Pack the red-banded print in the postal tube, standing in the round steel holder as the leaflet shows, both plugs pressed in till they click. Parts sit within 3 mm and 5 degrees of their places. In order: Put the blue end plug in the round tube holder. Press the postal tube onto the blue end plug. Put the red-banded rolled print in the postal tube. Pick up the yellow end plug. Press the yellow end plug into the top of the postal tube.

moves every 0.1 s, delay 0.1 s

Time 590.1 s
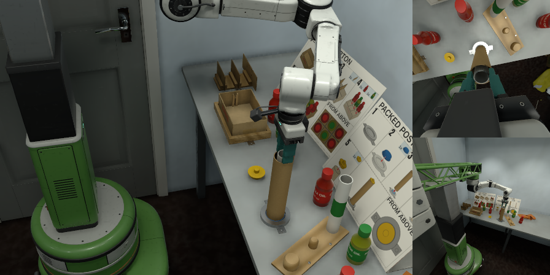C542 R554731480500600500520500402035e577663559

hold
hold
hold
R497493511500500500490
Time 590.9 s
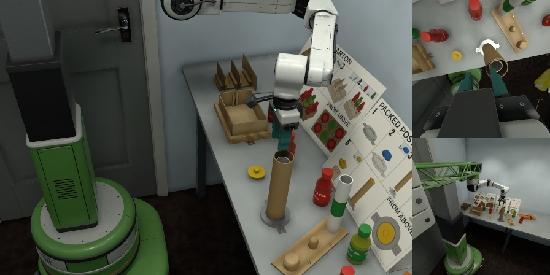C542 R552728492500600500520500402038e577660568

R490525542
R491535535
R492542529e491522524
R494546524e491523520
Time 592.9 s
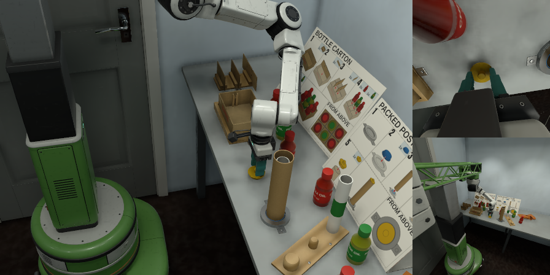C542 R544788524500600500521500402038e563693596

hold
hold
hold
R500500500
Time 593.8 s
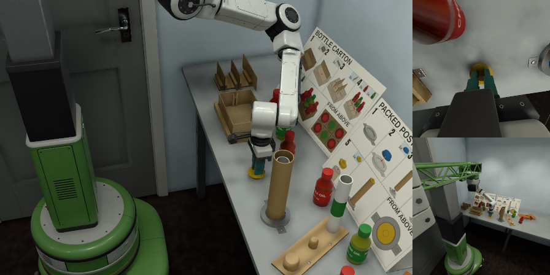C542 R544788524500600500521500402016e563693596

R502453488e511477495
R504451481e513476489
R506449477e514475484
R506449476e513475482
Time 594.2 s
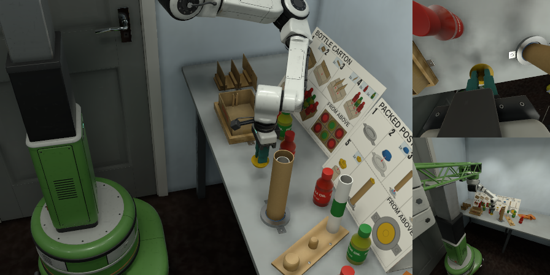C542 R546765517500600500521500402016e569681592

R506449476e512474481
R505449475
R505449474
R506450474e509473478
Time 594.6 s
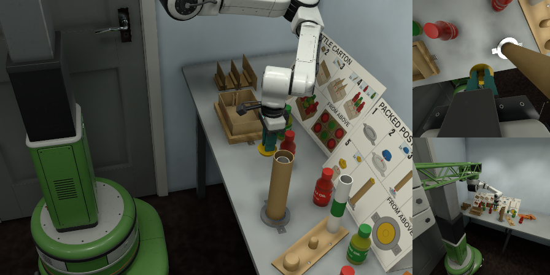C542 R548746507500600500521500402016e573673586

R507451472e508472475
R508454469e506475471
R509462464e505480468
R510473460e503486463
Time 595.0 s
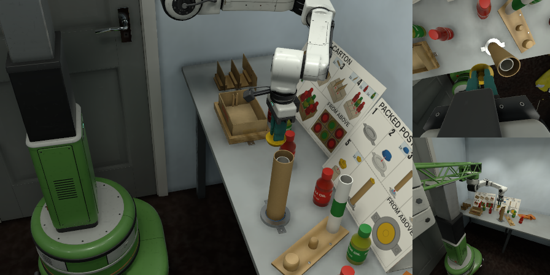C542 R551725495500600500521500402016e576661575

R509493464e501497466
R507509473
R504511485
hold
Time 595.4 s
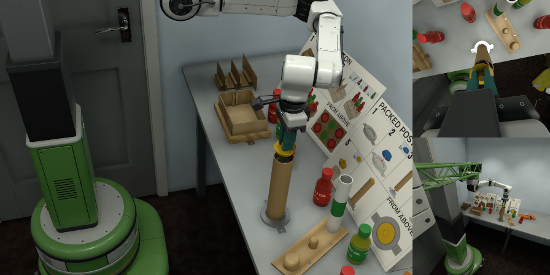C542 R555724481500600500521500402016e577659561

hold
hold
R500502500
R499505500
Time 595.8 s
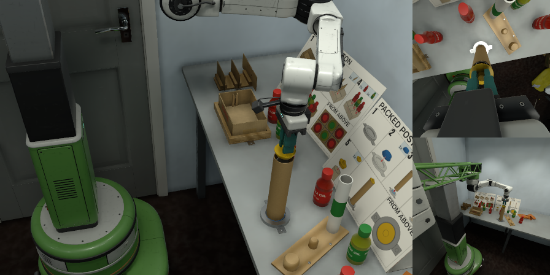C542 R555724480500600500521500402016e577660560

R499507500
R500507500
R500508500
R500508500
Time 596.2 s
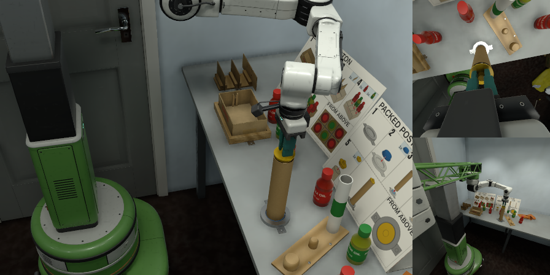C542 R555728480500600500521500402016e577662560

R500509500
R500510500
R500512500
R500516501
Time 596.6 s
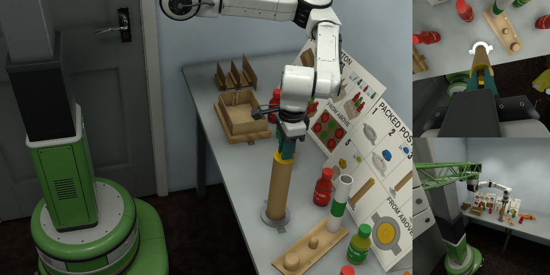C542 R555730480500600500521500402016e577664560

R500516501
R500500500500500500500
hold
hold
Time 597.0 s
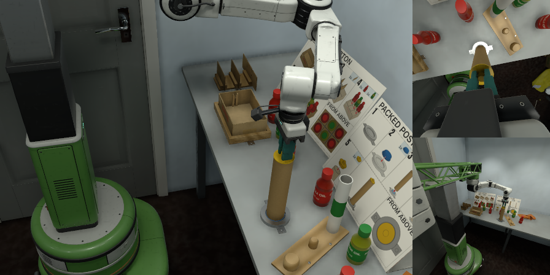C542 R555730480500600499521500402016e577664560

hold
hold
R500495500
R500492500
R500492500
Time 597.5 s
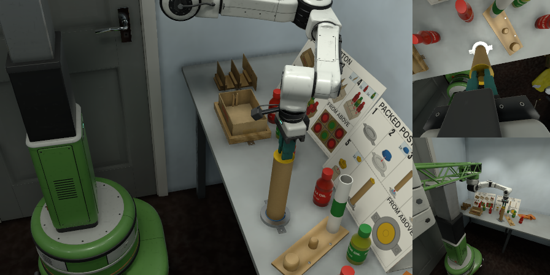C542 R555728480499600499521500402016e577664560

R500495500
R500497500
hold
hold
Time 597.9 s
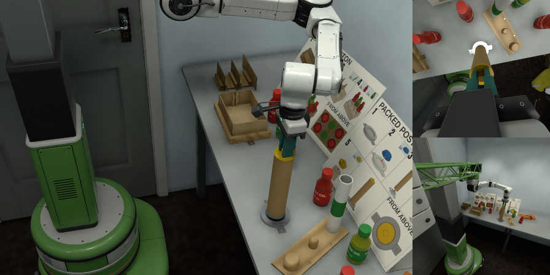C542 R555727480500600500521500402016e577663560

hold
R500502500
R500504500
R500505500
R500504500
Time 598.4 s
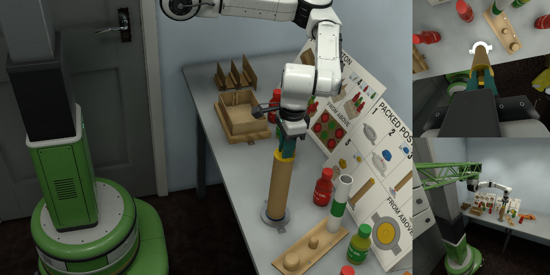C542 R555729480499600500521500402016e577664560

R500504500
R500504500500500500511
hold
hold
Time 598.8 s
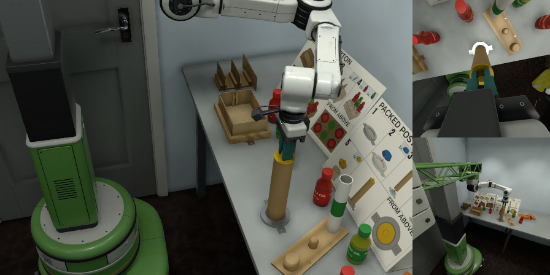C542 R555730480500600499521500402016e577665560

hold
hold
hold
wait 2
R499488500500500500533e501491501
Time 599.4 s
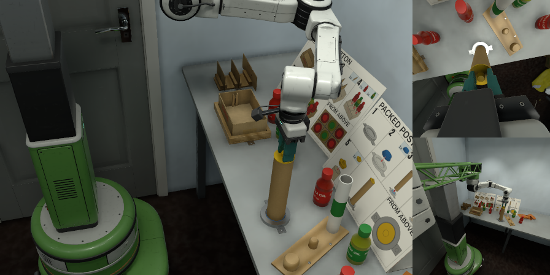C542 R555730480500600500521500402027e577665560

R498475501e501484500
R494464507e501479505
R489461514e501477510
R484471519
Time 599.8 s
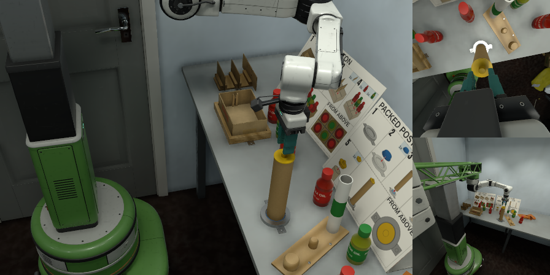C542 R554721481500600499521500402037e577659561

R482486520
R489495513
R496499505
hold
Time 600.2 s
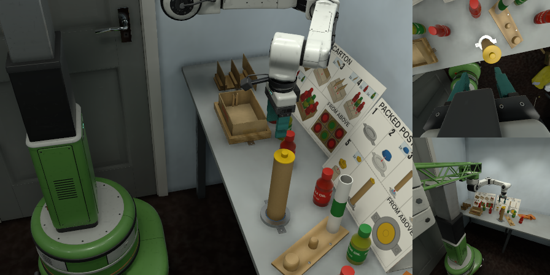C542 R548713489500600499521499402060e577655566

hold
hold
hold
hold
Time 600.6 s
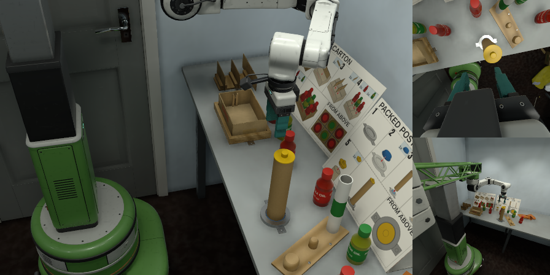C542 R548713489500600500521500402060e577655566

hold
hold
hold
hold
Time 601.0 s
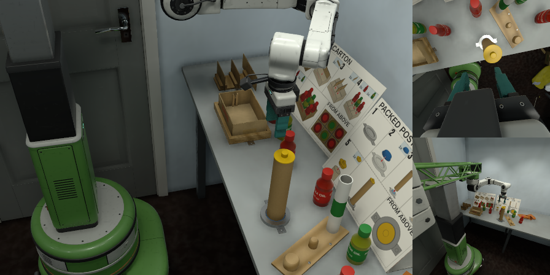C542 R548713489500600500521500402060e577655566

done
